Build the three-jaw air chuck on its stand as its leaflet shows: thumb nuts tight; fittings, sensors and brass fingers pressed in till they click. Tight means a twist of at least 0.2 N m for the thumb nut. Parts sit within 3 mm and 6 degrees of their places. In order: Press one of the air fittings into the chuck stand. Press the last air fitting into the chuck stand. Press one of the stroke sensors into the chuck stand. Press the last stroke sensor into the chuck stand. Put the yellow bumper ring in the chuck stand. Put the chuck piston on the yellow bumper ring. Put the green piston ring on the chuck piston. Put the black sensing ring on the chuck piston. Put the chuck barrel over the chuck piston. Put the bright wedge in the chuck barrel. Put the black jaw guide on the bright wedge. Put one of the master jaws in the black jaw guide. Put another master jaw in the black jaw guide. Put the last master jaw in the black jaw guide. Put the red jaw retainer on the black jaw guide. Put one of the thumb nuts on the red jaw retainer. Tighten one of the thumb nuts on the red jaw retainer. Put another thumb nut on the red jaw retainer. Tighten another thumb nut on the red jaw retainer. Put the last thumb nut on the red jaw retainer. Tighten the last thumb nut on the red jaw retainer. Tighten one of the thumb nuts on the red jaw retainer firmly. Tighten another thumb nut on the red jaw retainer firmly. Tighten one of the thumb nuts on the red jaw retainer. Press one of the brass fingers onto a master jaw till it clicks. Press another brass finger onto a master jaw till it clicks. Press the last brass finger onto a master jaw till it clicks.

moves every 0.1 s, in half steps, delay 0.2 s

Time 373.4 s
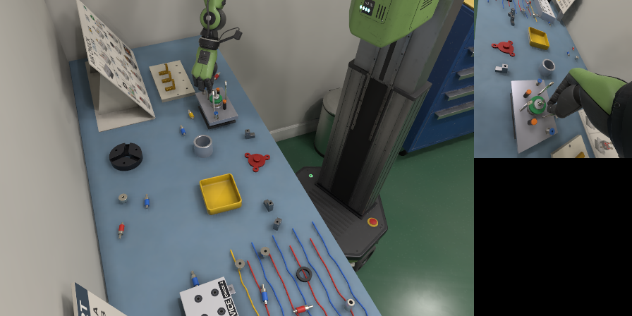C549 R474702500502599511465511407000t514538624i518549625m506543569r490541561e488589555

R502466502i500502500e500466500
R500484500t500504498i500502500e500482500
Ri500502500
hold
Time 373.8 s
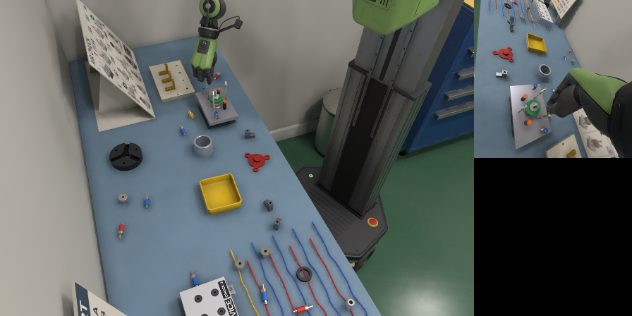C549 R474693500502599511465511407000t514538624i518549625m506544569r490541561e488580556

Ri500501500
hold
Rt500502500i501502500
Rt500499500i500509502
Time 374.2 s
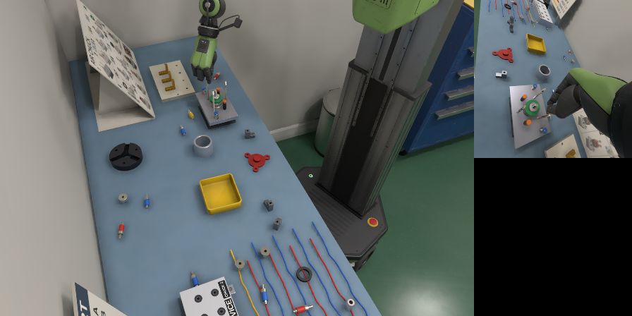C549 R473693500502599511465511407000t514538624i519549625m506544569r490541561e488580555

Rt500488502i498522504m500499501
Rt499465502i499546502m500499503r500499502
Rt500455500i497553497m500499505r500499504
Rt501463497r500499505
Rt501479496
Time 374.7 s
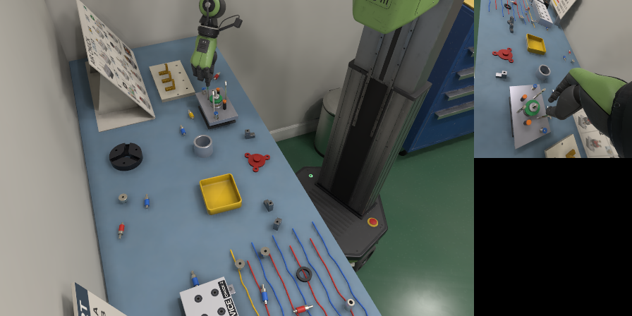C549 R473693500502599511465511407015t514526626i518567629m506543570r490541561e488580555

Rt501490497
hold
Rt500498500
B500500504
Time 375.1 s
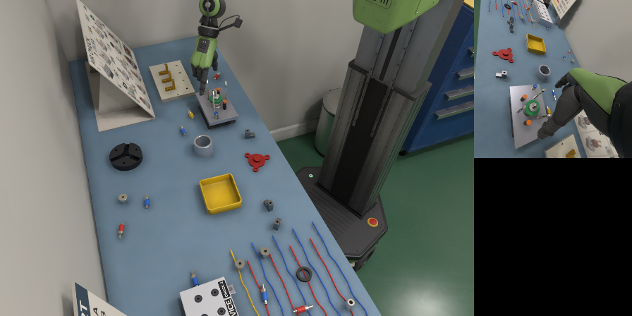C549 R473693500502599511465511407071t515489623i516607623m506543574r490540566e488580555

Ri500499500 B500500513
B500500524
R500498498t500501500 B500500535
B500500545
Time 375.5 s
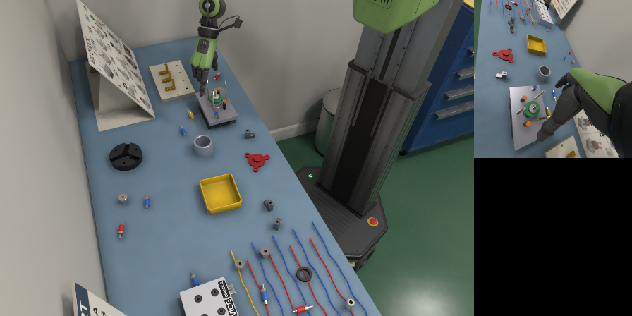C549 R474693498502599511467511406073t515487623i516606624m506543574r490540566e486580551

B500500553
R502500498 B500500561
R502500498500498500500 B500500568
B500500573
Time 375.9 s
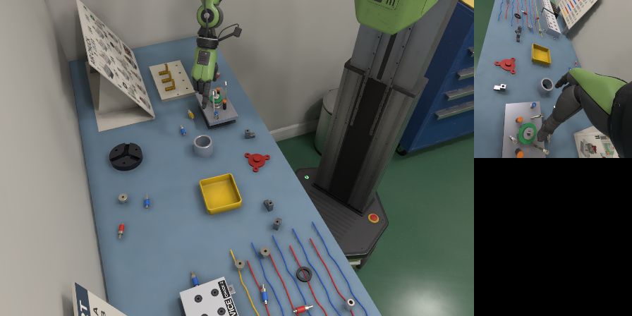C549 R476692479500599511480511403072t515487622i516606623m506543574r490540566e480580533

B500500577
B500500581
R502500498 B500500582
B500500582
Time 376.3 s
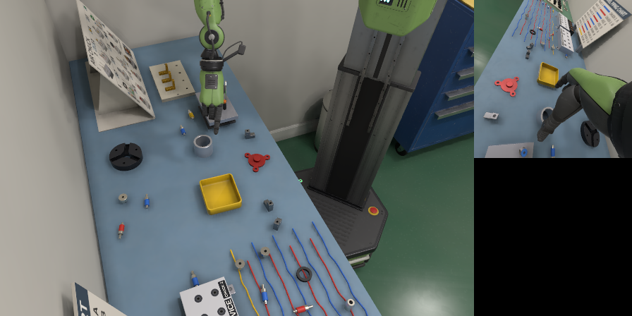C549 R484692451498599511503511401072t515487622i516606623m506543574r490540566e477579503

B500500581
B500500579
B500500574
B500500569
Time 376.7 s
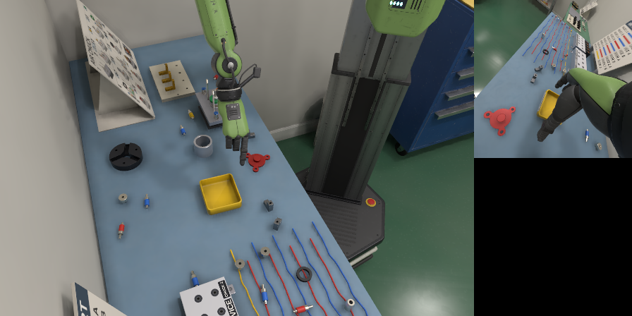C549 R499692426495599510524511404072t515487622i516606623m506543574r490540566e480580480

B500500562
B500500555
B500500547
R498500502 B500500537
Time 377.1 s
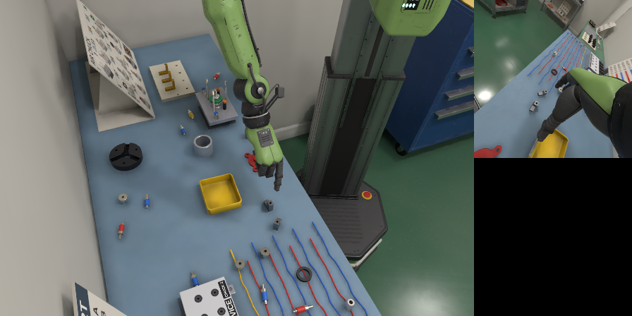C549 R517692405493599509543511410072t515487622i516606623m506543574r490540566e487580454

B500500527
B500500516
R498500502500502500500
hold
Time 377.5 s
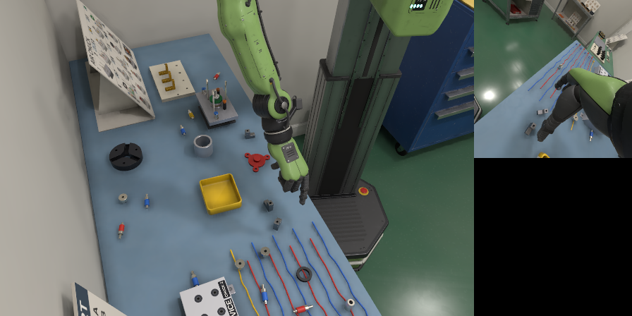C549 R529693396492599508553511416072t515487622i516606623m506543574r490540566e494580441

hold
hold
hold
hold
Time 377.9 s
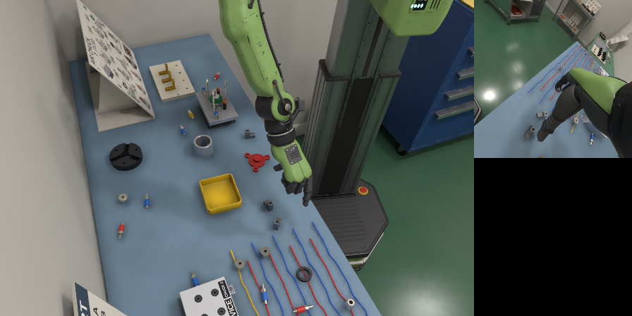C549 R530693395492599508553511416072t515487622i516606623m506543574r490540566e494580440

hold
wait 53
R486494488492502502500t500511502i499486502
R470486472484506504500t500516502i499481497
R454480460478508508500i499483495
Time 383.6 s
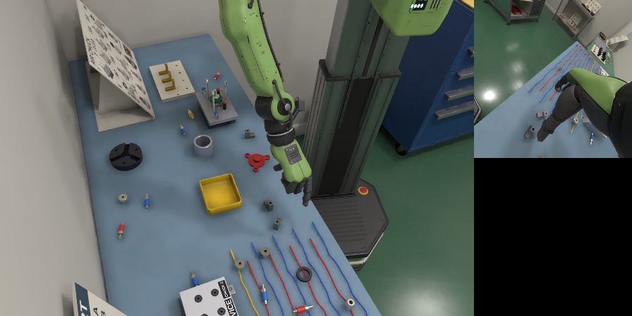C549 R529693395492599508553511416072t515488623i516606623m506543574r490540566e493580441

R444476456474510510500i500486485
R436474454470512512500i500493489
R430472456470514514500
R426474460470516514500t500490498i500500499
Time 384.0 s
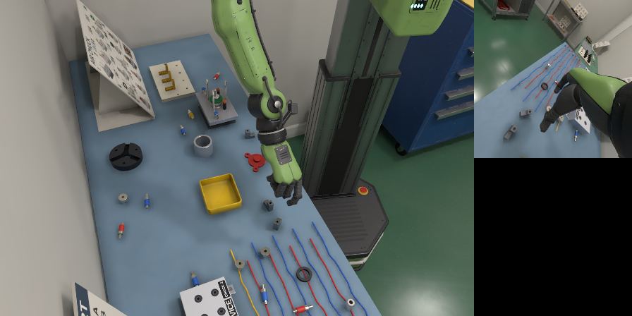C549 R519688386486599492547499412043t515504627i515581615m506543574r490540566e488585451

R424476464470518514500t500499500i501494496m500500499r500500498
R424480472474522516500t501502498i501498497m500500501r501500500
R424484478476524516500t500509493
R426492482478524516500t500507491r500500501
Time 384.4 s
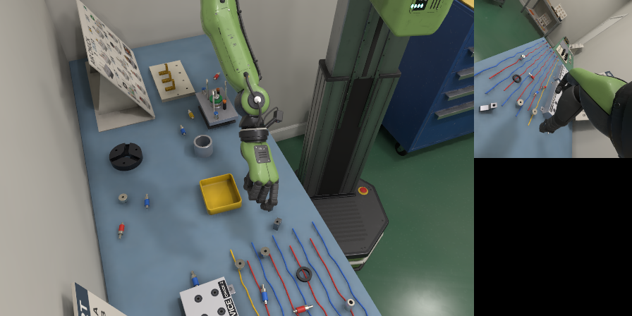C549 R503683377474593473537484409045t515500625i516577609m506543573r490540565e483595464

R428502488480526516500t500508488
R434518494484530514500
R446534496488532512500t500505493
R472554494496532508500t500503496
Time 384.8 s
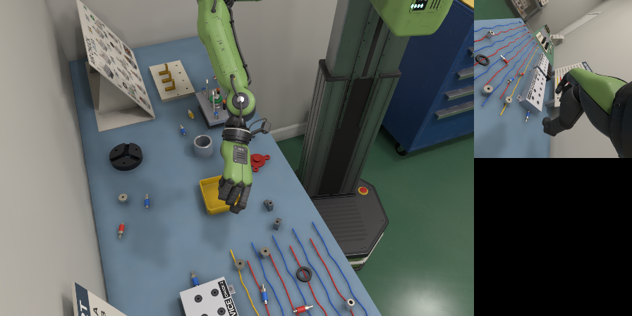C549 R488681373460586467524475406036t515509616i516578608m506543575r490540566e483609473

R500568486504530504500t499502501i500497499m500500499r500500499
R532576478510524498500t500501499i500500499r500501500
R558572470514516494500t500501500i500499499r500500499
R576564466516508492500t501501497i500502501r500500501
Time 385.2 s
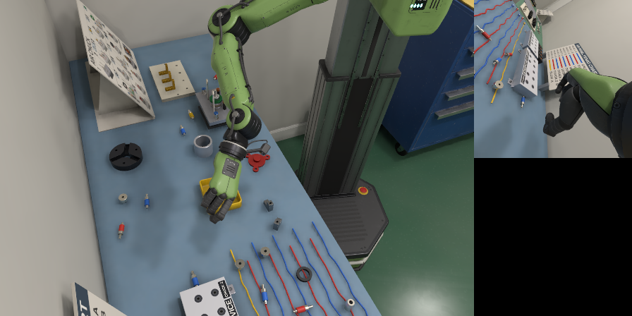C549 R480692373449582475503473404031t515515610i516578608m506543575r490540566e494639479

R584552466516502490500t501500497m500500501
R590542468514498490500
R592534468514494490500t500500499
R596526466512492490500
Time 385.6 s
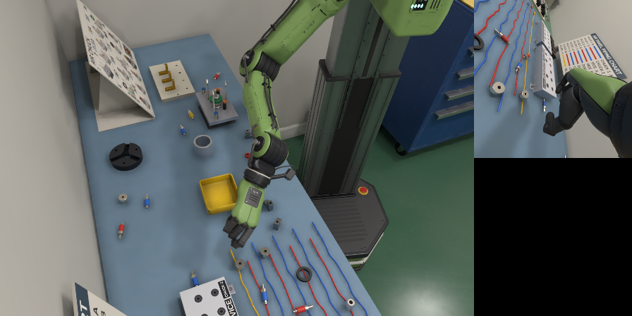C549 R495706367452587488495483402030t516516608i516578608m506543574r490540566e514661470

R596520466512490490500
R592514468510490490500
R584508472508490492500
R572504478506490492500
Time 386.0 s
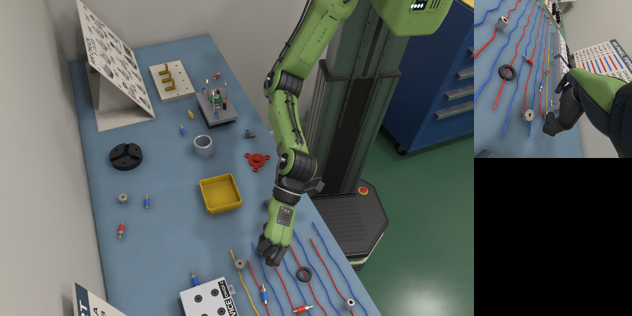C549 R515712360459591494499493400030t516516607i516578608m506543575r490540566e530669460

R562502482506490494500
R550500484504492496500
R538500488504494496500
R520500494
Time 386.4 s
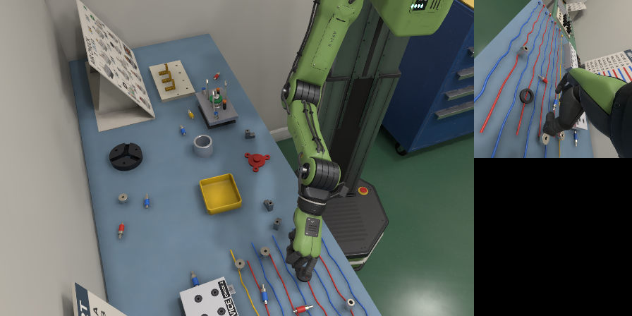C549 R532713355465593497507499400030t516516607i516578608m506543575r490540566e542671453

R508500498
hold
hold
hold
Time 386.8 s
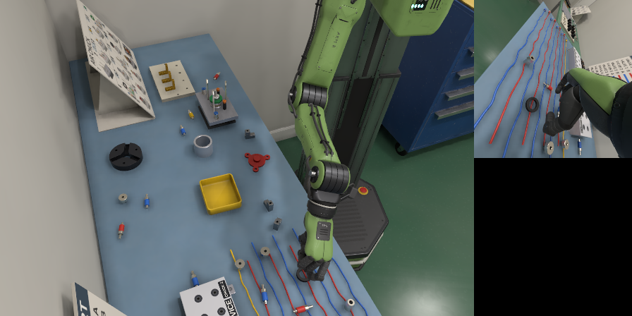C549 R536713353466594497509500400030t516516607i516578608m506543575r490540566e544671451

R500510500e500510500
R500528500e500528500
R500542500e500542500
R500546500e500546500
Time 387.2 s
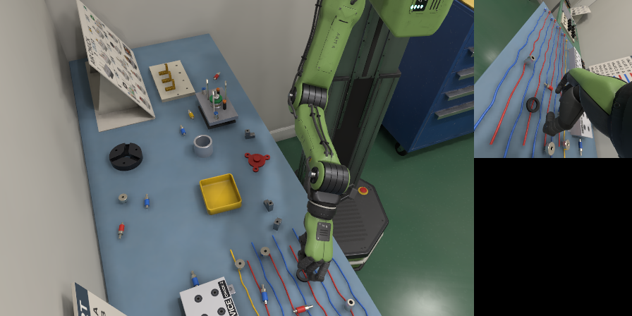C549 R536715353466594497509500400030t516516607i516578608m506543575r490540566e544672451

R500540500e500544500
R502526500e500530500
hold
hold
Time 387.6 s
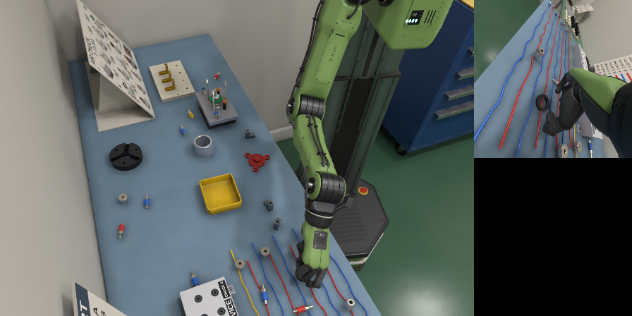C549 R536724353466594497509500400030t516516607i516578608m506543575r490540566e544681451

R500500500
hold
hold
hold
hold
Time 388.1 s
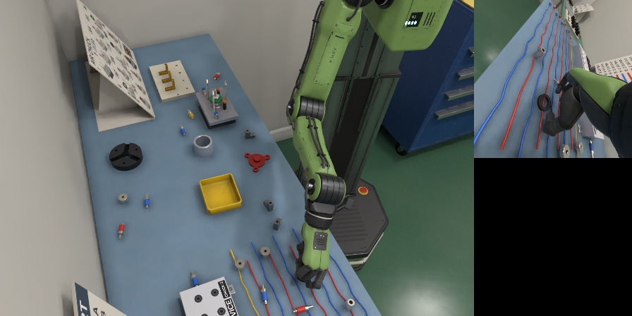C549 R536725353466594497509500400030t516516607i516578608m506543575r490540566e544682451

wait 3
R500514498500498500500
R502528498
R502530498500496500500
R502526498
R500516500
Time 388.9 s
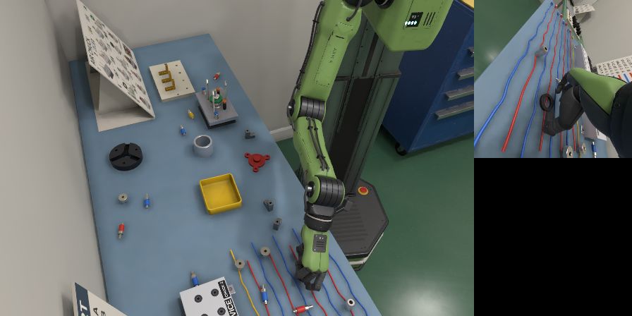C549 R536728353466594497510500401030t516516607i516578608m506543575r490540567e545682451

hold
hold
Rt500504500i500495500
hold
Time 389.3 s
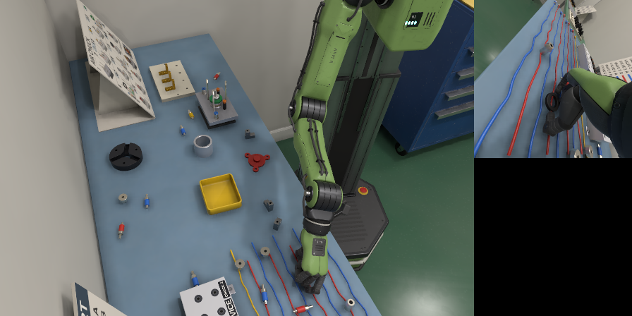C549 R536731353466594496511500401030t516516607i516578608m506543575r490540567e545683451

Rt501505500
Rt501504499i501495500
Ri501495500
Ri501495500
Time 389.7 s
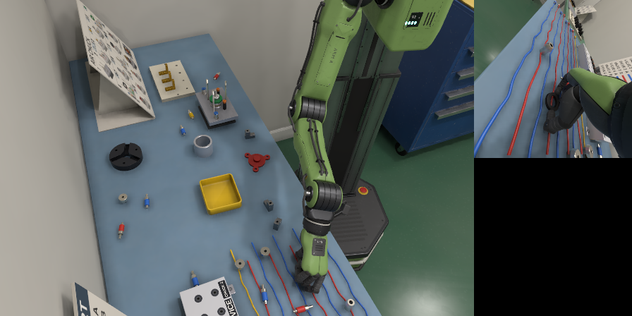C549 R536731353466594496511500401023t516521607i516573608m506543575r490540567e545683451

Rt500498500i500499500m500500499r500500499
Rt500501500i500497499m500500498r500500497
Rt500502499m500500497
Rt500505499i500496499m500500497r500500497
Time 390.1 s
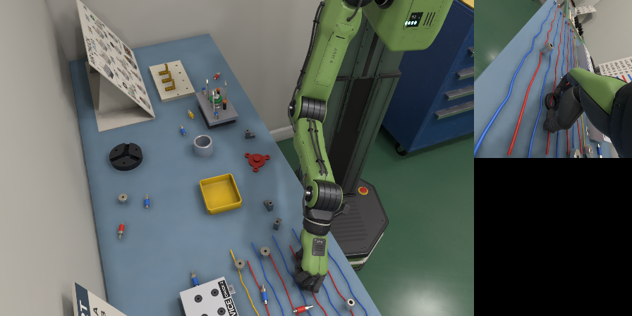C549 R536731353466594496511500401022t517520607i517571608m506543574r490540565e545683451

Rm500500497r500500497
Rm500500497
Ri501495499m500500497r500500497
Rm500500497r500500497
hold
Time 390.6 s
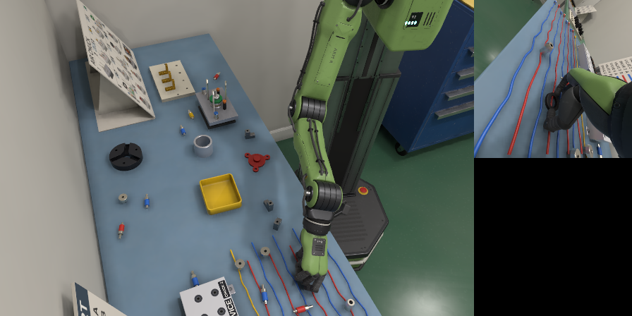C549 R536731353466594496511500401020t516522606i517570608m506543570r490540561e545683451

R502502498m500500497r500501498
hold
R500502498
Rt501503499m500501499r500501499
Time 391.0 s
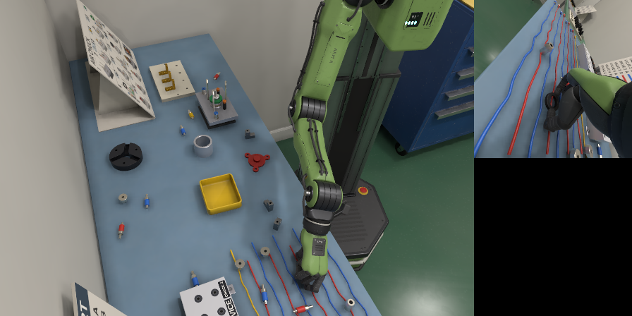C549 R536731353466594496511500401020t516522607i517570608m506543566r490541558e545683451

hold
hold
R500494500e500494500
R500480500e500480502
R500464500e500464500
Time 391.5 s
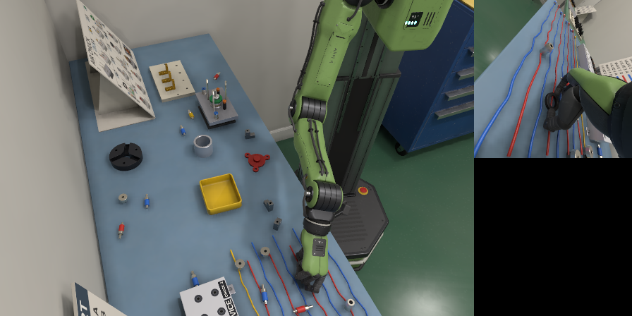C549 R536731353466594496511500401020t517522607i517570608m506544565r490542557e545683451

R500450500e498456500
R500444500e498456500
R500450500e498458500
R500458500e500458500
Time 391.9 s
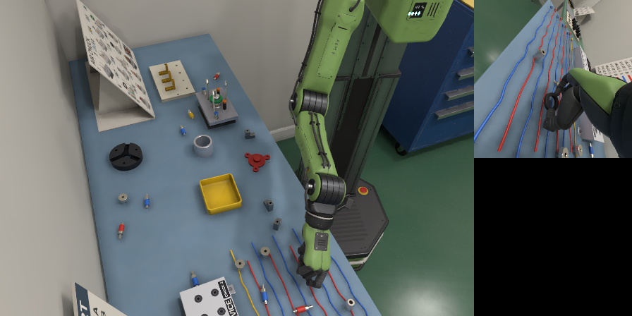C549 R536721353466594496511500401020t517522607i517570608m506544565r490542557e545674451

R500458500e500458500
R500460500e500458500
R500460500e500458500
R500458500e500458500
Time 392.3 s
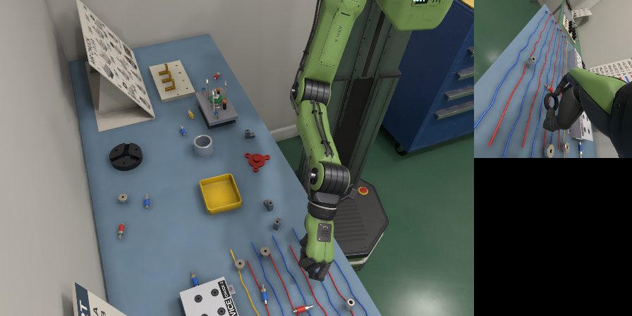C549 R536713353466594496511500401020t517522607i517570608m506544565r490542557e545667451

R500458500e500458500
R500466500e500458500
R500480500e502468500
hold
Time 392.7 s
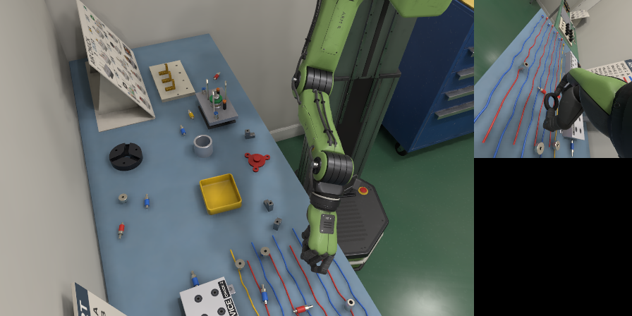C549 R536704353466594496511500401020t517522607i517570608m506544565r490542557e545656451

hold
hold
hold
hold
